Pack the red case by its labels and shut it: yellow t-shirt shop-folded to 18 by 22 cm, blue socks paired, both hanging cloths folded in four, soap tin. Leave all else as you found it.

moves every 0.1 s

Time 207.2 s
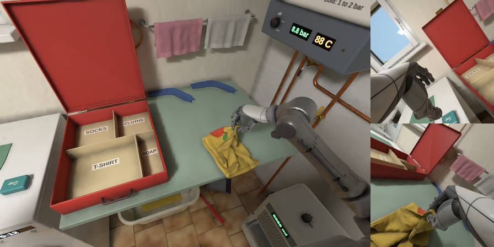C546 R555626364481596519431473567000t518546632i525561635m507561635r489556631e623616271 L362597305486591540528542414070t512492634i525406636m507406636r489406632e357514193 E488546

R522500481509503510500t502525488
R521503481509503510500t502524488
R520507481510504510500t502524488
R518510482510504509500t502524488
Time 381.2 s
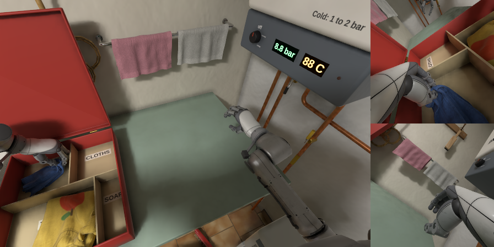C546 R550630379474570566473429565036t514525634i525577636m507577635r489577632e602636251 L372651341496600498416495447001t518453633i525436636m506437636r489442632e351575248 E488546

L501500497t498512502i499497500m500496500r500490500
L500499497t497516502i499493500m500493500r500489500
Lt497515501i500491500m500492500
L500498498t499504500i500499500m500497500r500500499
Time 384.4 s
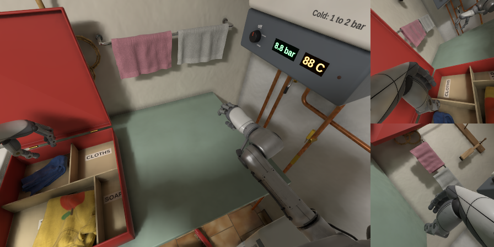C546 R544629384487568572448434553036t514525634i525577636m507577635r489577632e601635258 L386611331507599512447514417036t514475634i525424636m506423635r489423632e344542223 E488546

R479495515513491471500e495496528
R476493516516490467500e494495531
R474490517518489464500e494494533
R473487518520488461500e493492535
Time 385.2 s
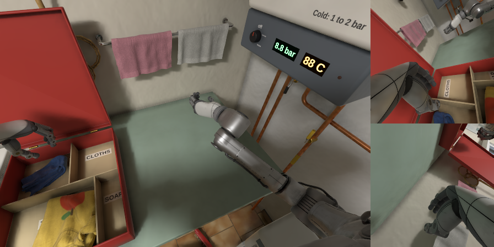C546 R520615401509511599402516507036t514525634i525577636m507577635r489577632e595629286 L386611330507599512447514417036t514475634i525424636m506423635r489423632e345542222 E488546

R468474514527487457500e491484535
R468474512526488458500e491483534
R469474510525488460500e491482532
R470475507525489463500e492482528
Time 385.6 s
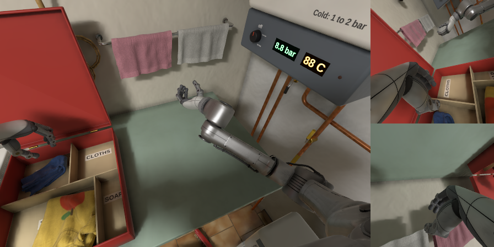C546 R505602406486473595428569508036t514525634i525577636m507577635r489577632e591622300 L386611330507599512447514417036t514475634i525424636m506423635r489423632e345542222 E488546

R473478505523490466500e492482525
R475480504521491469500e492484523
R479483502518493473500e493486520
R483486501516494477500e494487516
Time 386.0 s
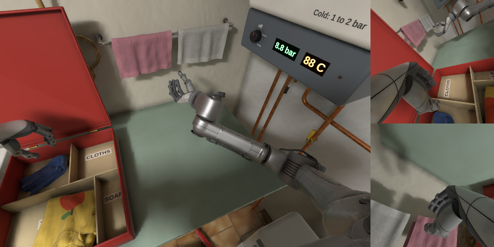C546 R493594407460459582462589526036t514525634i525577636m507577635r489577632e588616309 L386611330507599512447514417036t514475634i525424636m506423635r489423632e345542222 E488546

R487489501512495482500e495489512
R491492500509497487500e496492509
R495495499506498493500e497495506
R499497499502499497500e498498503
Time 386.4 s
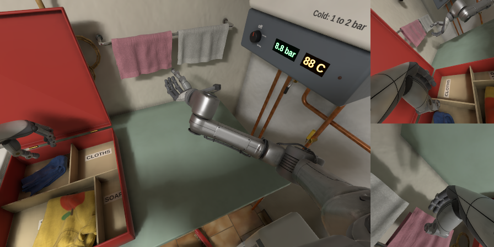C546 R489592407449458575476591535036t514525634i525577636m507577635r489577632e587612313 L386612330507599512447514417036t514475634i525424636m506423635r489423632e345542222 E488546

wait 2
R501499499
hold
Rt500498500i500501500m500502500r500502500 L503499500501501501500t500502500i500498500m500498500r500498500
Rt499495500i500505500m500505500r500505500 L507499503502504505500t499506500i500494500m500495500r500494500
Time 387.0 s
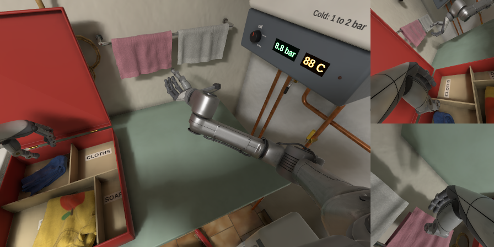C546 R489591407449458575476591535036t514525634i525577636m507577635r489577632e587612313 L386611330507599512446514417036t514475634i525423636m506423635r489423632e345542222 E488546

Rt499493500i500507500m500507500r500507500 L511498505503506508500t499507500i500493500m500493500r500493500
L513498506504508509500m500495500
L513499506505508510500
L513499506505508510500
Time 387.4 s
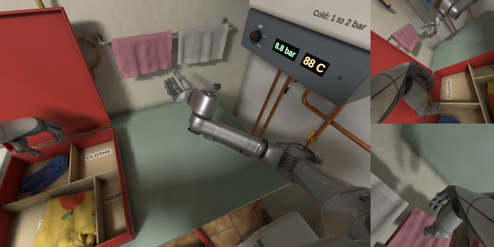C546 R489592407449458575476591535050t513518634i525584636m507584635r489584632e587612313 L390611333496598518436511424049t513482634i525416636m506416635r489416632e344546226 E488546

L513498506504509511500
L513498507504509511500
L514498507505509511500
L515498507505509511500
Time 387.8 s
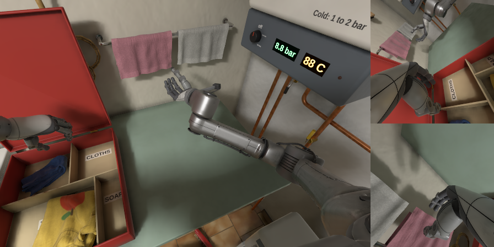C546 R489592407449458575476591535050t513518634i525584636m507584635r489584632e587612313 L395611337483595526425504434050t513482634i525416636m506416635r489416632e345552231 E488546

L514498506505509512500
L515498506505509512500
L515498507505510512500
L515498507505510512500
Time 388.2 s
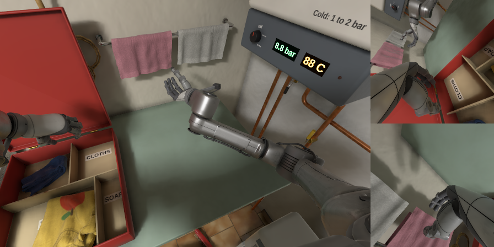C546 R489591407449458575476591535050t513518634i525584636m507584635r489584632e586612313 L400610341471589536417495445050t513482634i525416636m506416635r489416632e345557237 E488546

L515498507505510513500
L515498507506510513500
L515498508506509513500
L516499508505509513500
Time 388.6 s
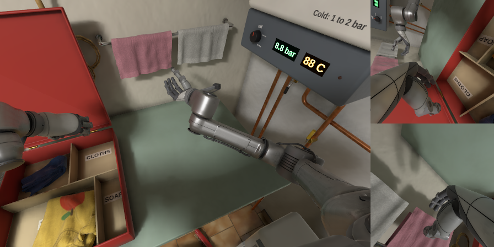C546 R489591407449458575476591535050t513518634i525584636m507584635r489584632e586612313 L406609344461579548412482456050t513482634i525416636m506416635r489416632e347562244 E488546

L517498508505510514500
L517498508505510514500
L517497508506510514500
L518497509506510514500
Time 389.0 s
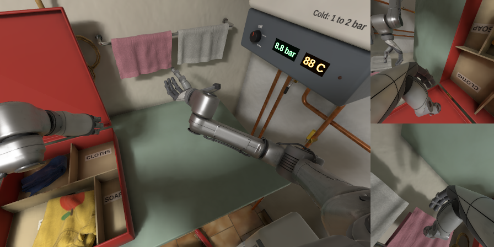C546 R489592407449458575476591535050t513518634i525584636m507584635r489584632e586612313 L412608349454565560411467468050t513482634i525416636m506416635r489416632e350567253 E488546

L519497509506509514500
L519497510505509514500
L519497510505509515500
L519497510506509515500
